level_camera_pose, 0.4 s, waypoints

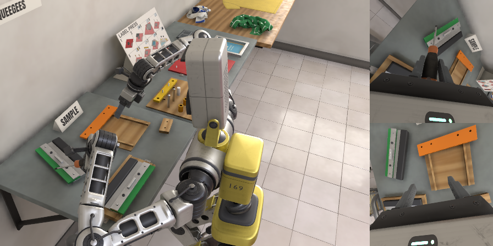R -197 839 1091, -41 91 3, 32 12 94, 80. L -286 862 824, -44 82 38, -2 -43 90, 33. Base. Camera 1861, 3 63 77, 100 -5 0
R451710523459591503532512594080 L429715456456582538498457590033 B500500500

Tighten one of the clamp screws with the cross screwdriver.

L446704462486589543452456576000
